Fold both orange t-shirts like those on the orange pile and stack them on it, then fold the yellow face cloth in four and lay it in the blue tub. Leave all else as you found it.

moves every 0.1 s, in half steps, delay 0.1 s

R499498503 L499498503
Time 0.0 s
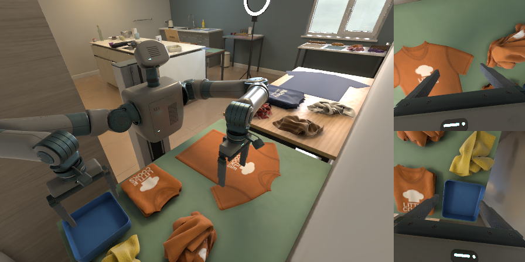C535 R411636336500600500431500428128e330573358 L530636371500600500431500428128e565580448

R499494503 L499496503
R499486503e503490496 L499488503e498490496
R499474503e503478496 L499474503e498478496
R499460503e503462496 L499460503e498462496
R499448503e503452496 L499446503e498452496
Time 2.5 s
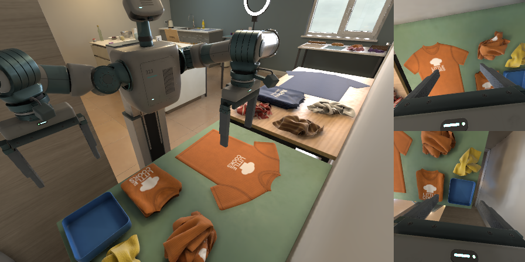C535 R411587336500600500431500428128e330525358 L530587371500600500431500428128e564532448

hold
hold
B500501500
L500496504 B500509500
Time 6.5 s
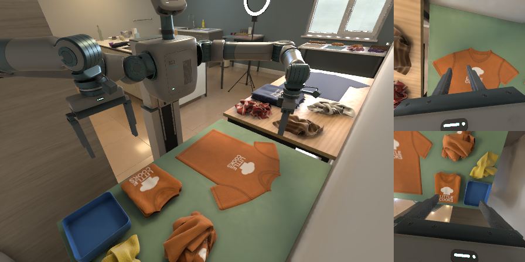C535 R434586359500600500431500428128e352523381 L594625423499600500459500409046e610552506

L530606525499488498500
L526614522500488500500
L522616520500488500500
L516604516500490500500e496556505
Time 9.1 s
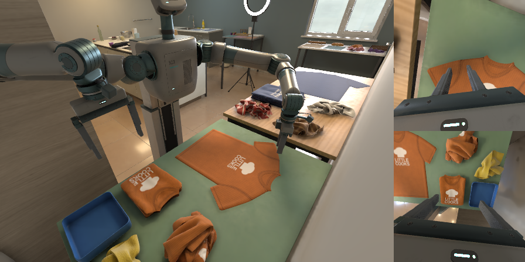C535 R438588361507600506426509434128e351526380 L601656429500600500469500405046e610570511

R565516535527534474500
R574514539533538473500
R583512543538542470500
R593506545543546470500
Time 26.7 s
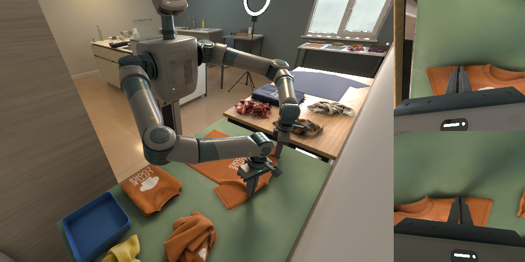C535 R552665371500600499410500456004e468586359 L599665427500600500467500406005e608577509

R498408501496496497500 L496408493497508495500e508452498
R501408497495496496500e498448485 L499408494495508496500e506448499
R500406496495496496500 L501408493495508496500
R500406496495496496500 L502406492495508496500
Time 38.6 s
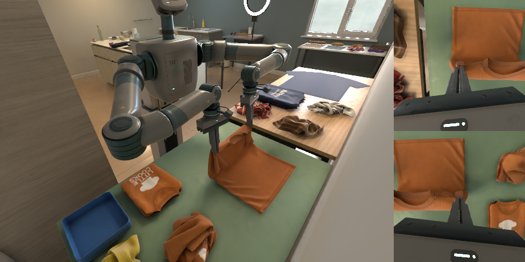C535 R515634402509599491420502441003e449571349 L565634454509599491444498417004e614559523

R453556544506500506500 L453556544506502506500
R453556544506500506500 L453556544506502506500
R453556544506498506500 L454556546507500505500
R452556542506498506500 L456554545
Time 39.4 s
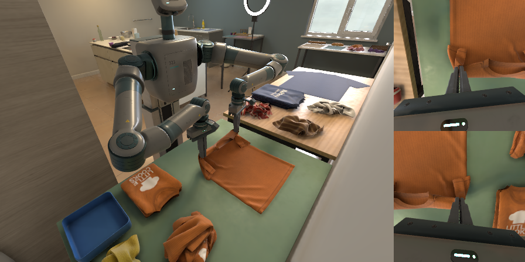C535 R501653416503600498420501441003e446586352 L551653467503600497444499417004e612575524

R453554544506500506500 L454554546506500506500e489546504
R453554544506500506500 L454554546506500506500e489544504
R452554545507500508500 L454554546508500507500
R453552544507498508500 L453552544
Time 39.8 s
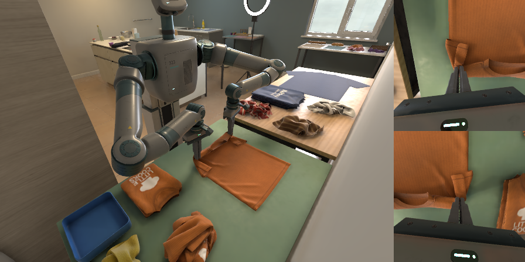C535 R494661422500600501419500441003e444594354 L544661474500600500445500417004e611582525

R458544539 L458546539506502506500
R466534533 L466534533
R476522522 L476522522
Re499506503 L487510514500500500500
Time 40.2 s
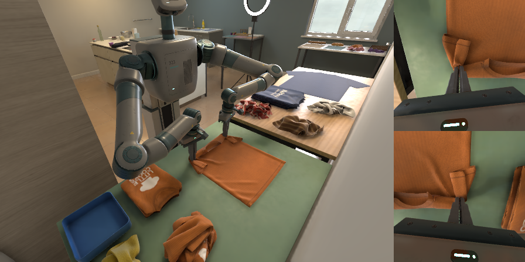C535 R488669429496600504420499440003e442601357 L537669480496600504444501417004e608590525

R493504504
hold
hold
hold
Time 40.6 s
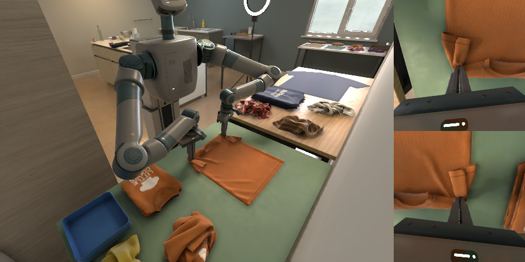C535 R486671430496600504420499440003e442601357 L536670482496600503444501417004e608591526

hold
R498500501500500500526 L498500501500500500526
hold
hold
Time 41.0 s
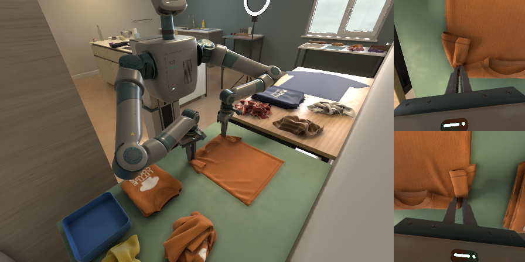C535 R486671430496600504420499440029e441601357 L536670482496600503444501417020e608591526

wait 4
L500498500
hold
L500500500
R498498501 L500500500
hold
hold
R500484500500502500510 L498482501503500501510
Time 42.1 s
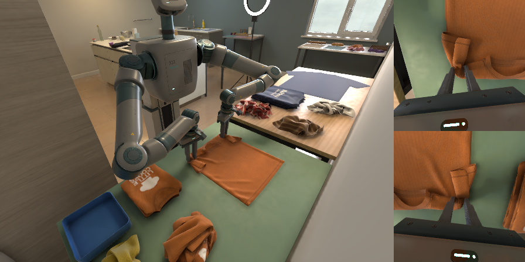C535 R486671430496600504420499440029e441601357 L536671482496600503444501417030e608591526

R501466502501502502500 L500466500
R504444498502502504500 L501442497504500503500
R507430496503500505500 L504430495505500504500
R511422491503498505500 L510422492505502504500e517436489
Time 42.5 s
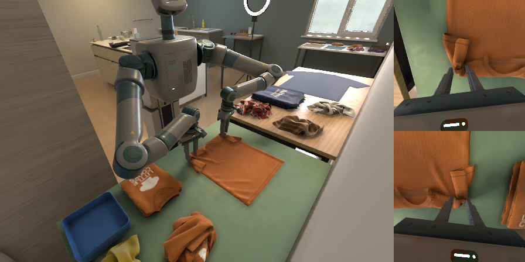C535 R486665430495600505419499441039e442599357 L536665481495600505444501417040e609589525

R515422485502494504500 L516422487502504504500e516432491
R520424478501492502500 L522424481501506502500
R525426470500492500500 L530426476500508500500
R532428462502492499500 L540428469500510500500
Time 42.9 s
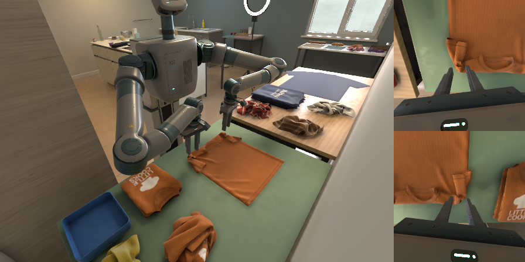C535 R489653427494600505421498439039e446591354 L539653479494600506442501418040e611579523

R538432456502492499500 L547432465500510500500
R537444455500492500500 L547444465
R532456462500494500500 L541456471500506500500
R520472475 L526472481
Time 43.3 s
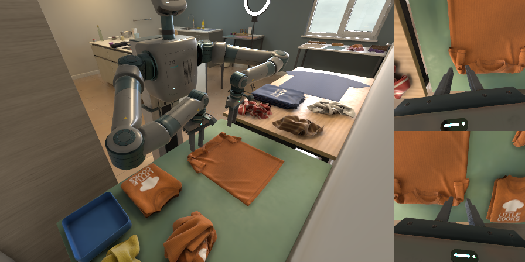C535 R495643420493600506424499435039e446581351 L546643474494600507439501421040e613569524

hold
hold
hold
hold
R507498492499492498500 L508500493500506500500
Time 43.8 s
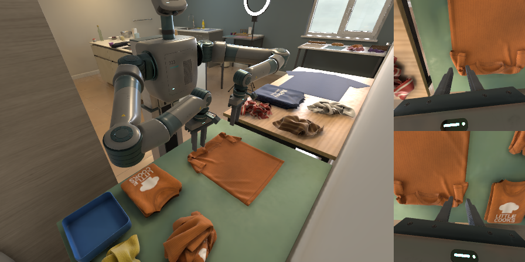C535 R497641418493600506425499434039e446578350 L549641472494600506437501422040e614566525

R515500482499484498500e498488496 L517500486498514501500
R527500469499474498500 L532500475498526501500
R533500461499468498500 L542500468497534499500
R539500455501462497500 L548500462497538499500
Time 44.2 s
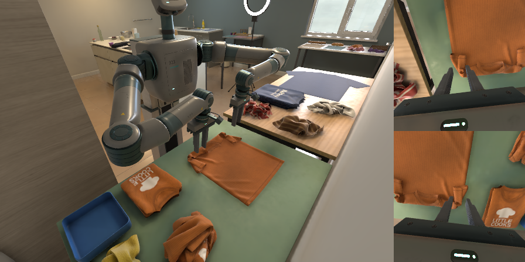C535 R500641415494600505431499428039e446577350 L552641469494600507431501428040e614565526

R541500454501460497500 L549502461497540499500
R543502454501460497500 L548502460497540499500
R541502454498460496500 L548502460497540499500e502490495
R541504454498460496500 L548504460496540500500e499486489
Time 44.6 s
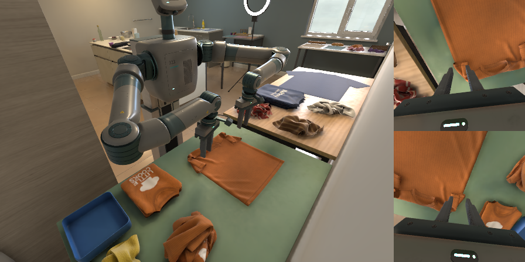C535 R506641407494600504448500415039e446575349 L560641463495600507417500444040e614564525

R541506454498460496500 L549506461495540498500e499488489
R541506454500460496500 L547506461495540498500e499494489
R540508457500460496500 L545506461496540497500
R540508457500458496500 L545506461497540499500
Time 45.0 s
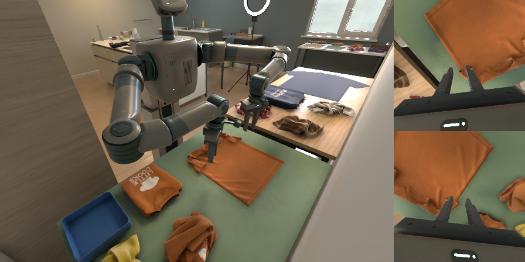C535 R513642400494600503468501405039e447574349 L567642456497600505407499464040e614562524

R540510457498458496500 L544510464497540499500
R540510457498460496500 L544512464497540499500
R539510458499460498500 L544512464497540499500
R539512458501460497500 L543512462497540499500
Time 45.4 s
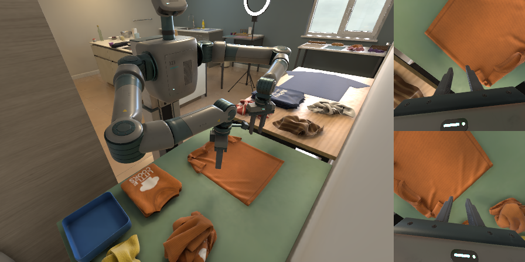C535 R520644393496600502490501400039e449574350 L575644450498600505401499486040e614562522

R537514459501460497500e515492503 L543514462496540500500
R538516461500460496500e516496505 L543516462495540498500
R538516461498460496500 L541516463495540498500
R539516463498460496500 L541518463496540497500
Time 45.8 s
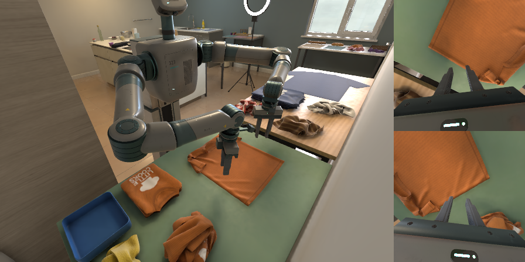C535 R526647386496600501513502401039e451573350 L582647444498600503400498508040e613563520

R539518463498460496500 L540518464497540499500
R538520461500460496500 L540520464497540499500
R538522461500460496500 L540522464497540499500
R539522463500458496500 L540524464497540499500
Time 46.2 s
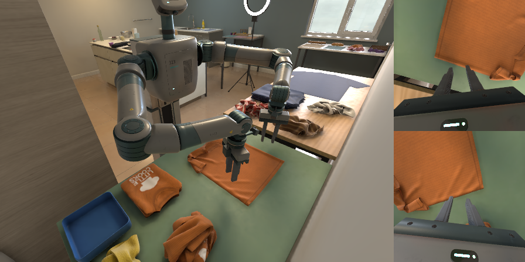C535 R532650380498600501534501406039e454573351 L588650438499600502405498530040e612564517

R537524464498458496500 L540524464495540498500
R537528464498460496500 L537528464495540498500
R537536464498462496500 L537534464497540499500
R536556466499464498500 L535556465497538499500
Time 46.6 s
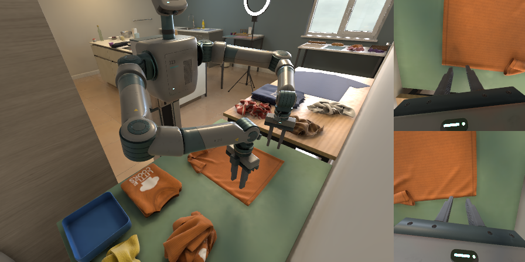C535 R538654374499600500555501416039e457575352 L595654432500600501414499550040e611567514

R534578467499466498500 L534578467499534498500e483538461
R530586472499470498500 L530588472499528498500
R524578478499476498500e529536520 L524578478499522498500
R515552485 L516552487499516498500
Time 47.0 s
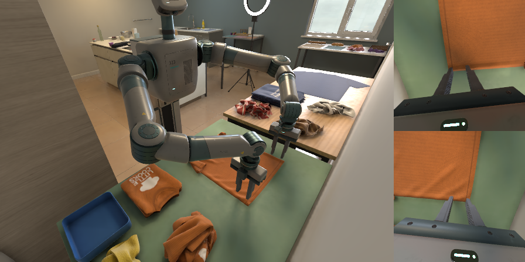C535 R544666368499600500569501428039e461580355 L600666427500600501424499565040e609572508

R508526493
R502508499 L502508499
hold
hold
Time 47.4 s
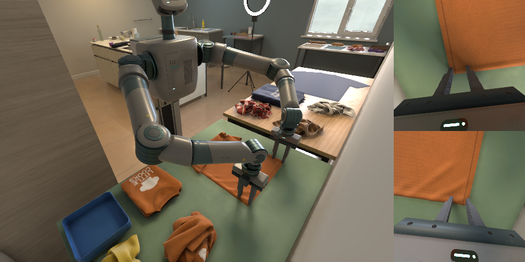C535 R546671367500600500572500431039e464582356 L602671426500600500428500569040e608575506

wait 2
R496500502 L496500502
R492504507 L496504505
R490508508 L494508506
R492510507 L496510505
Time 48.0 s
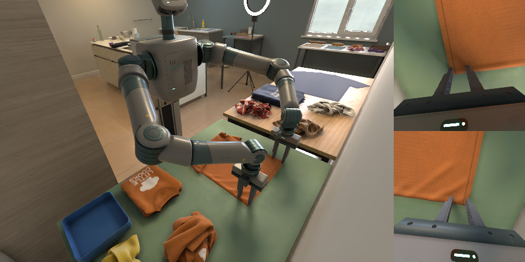C535 R545671367500600500572500431039e463583356 L602672425500600500428500569040e608576506

R496508505 L497510504
R499506503 L497510504
R498508501500498500494 L497508504500500500494
R498506501
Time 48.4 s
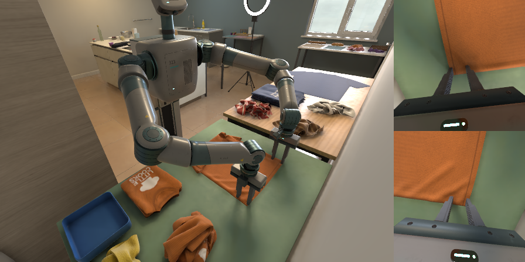C535 R545673368500600500572500431039e463583356 L601673426500600500428500569040e608576506

L497506504
L499506503501500502497
R498504501
hold
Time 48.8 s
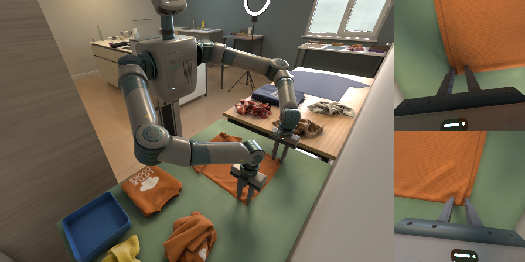C535 R545673368500600500573499431033e463583356 L601673426500600500428500569031e608576506

R498504501500500500493 L499506503500500500496
hold
L497506504500500500497
hold
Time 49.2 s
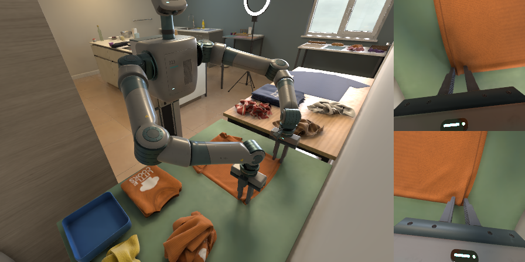C535 R545673368501600500573499431027e463583356 L601673426500600499428500569027e608577506

R498502501501500502494 L497506504502500499496
hold
R498504501500502500497 L497504504502500499497
hold
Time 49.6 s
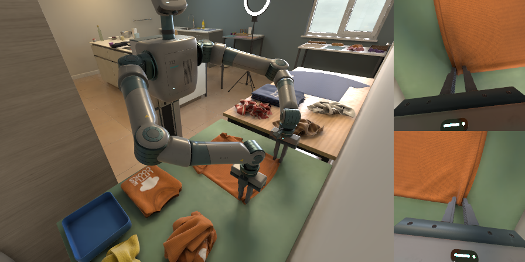C535 R545673368500600500573500432021e463583356 L601673426500600500428501569021e608576506

R496504502500500500496 L497506504501500502495
hold
R496504502501500502497
hold
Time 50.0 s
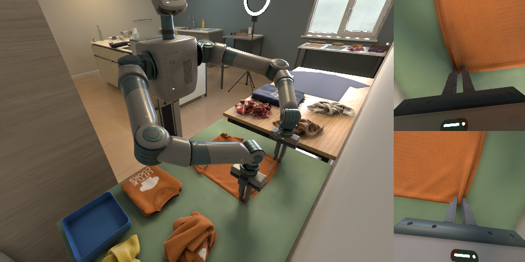C535 R545673368501600500573499431014e463584356 L601673426500600500428500569014e608576506

R498504501500500500494 L499504503500500500493
R498504501500500500494 L499506503500500500493
hold
hold
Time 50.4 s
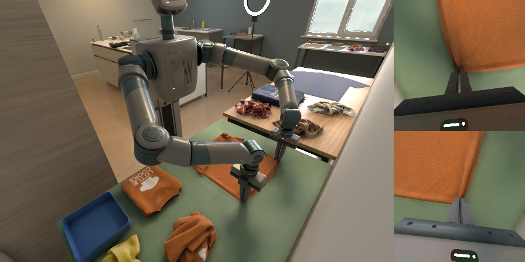C535 R545673368501600500573500431005e463584356 L601673426500600500428500569006e608577506

hold
hold
hold
hold
R498506501
hold
R498504501
hold
hold
hold
hold
hold
hold
L499504503
hold
L499506503
hold
hold
hold
hold
hold
hold
hold
R498506501
hold
R498504501
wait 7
L497504504
hold
L499506503
hold
hold
hold
hold
R498506501
hold
R498504501
hold
hold
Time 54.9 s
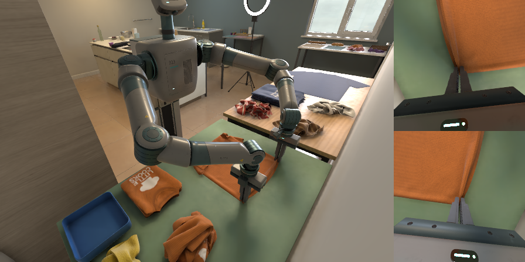C535 R545673368501600500573500431005e463584356 L601673426500600500428500569006e608577506

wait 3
R496488502 L496488505
R494470506 L491470509
R490444508 L486444512
R489422513 L482422517502498499500
R482410517 L476410522
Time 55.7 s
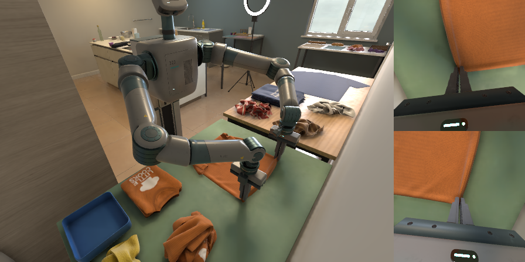C535 R544668368500600500573500431005e462582356 L600668427500600500428500569005e608575508

R478408521 L472410527
R473412526501500502500 L468412529e513452523
R469414531 L466414533e513450527
R464416534 L462416535
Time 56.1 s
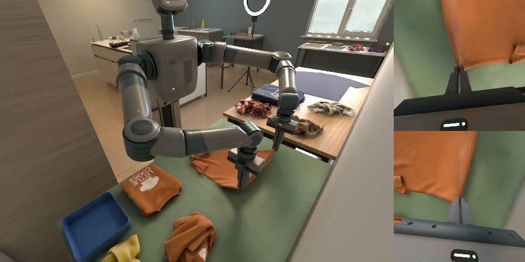C535 R541654372501600500573499431005e459575353 L596654431501600500427500569005e611567512

R459416538e482456487 L459416538
R456418540e483456489 L458418539
R454418541e480452488 L456418540
R453418544e478458489 L455420543
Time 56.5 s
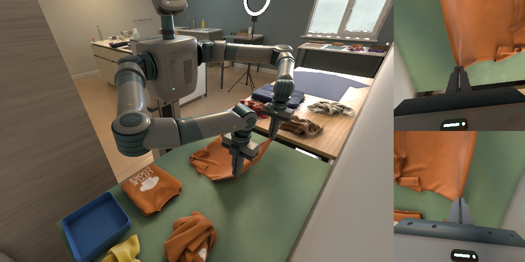C535 R535641377500600500572500431005e455568350 L590641436501600500427500569005e613560516

R452418545 L455420543
R453418547 L455418543
R453420547 L455418543
R453420544 L455420543
